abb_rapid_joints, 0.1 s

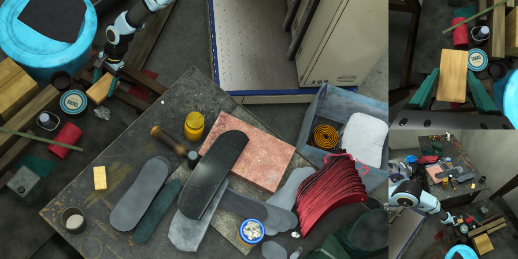R joints 51 68 -19 87 92 23 82, 486 -726 206, 31 -30 -90, -69 -72 0, 60. Torso joints 418. Camera 1371 -569 1938, -38 8 -92, 6 100 6
MoveAbsJ [51.5,67.9,-19.4,87.4,92.4,22.8,81.8], vmax, fine, tool0;
g_MoveTo 59.8;
Set_torso [418.1];

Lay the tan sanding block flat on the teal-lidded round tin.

MoveAbsJ [52.5,73.2,-19.1,81.3,92.7,20.0,87.7], vmax, fine, tool0;
g_MoveTo 50.1;
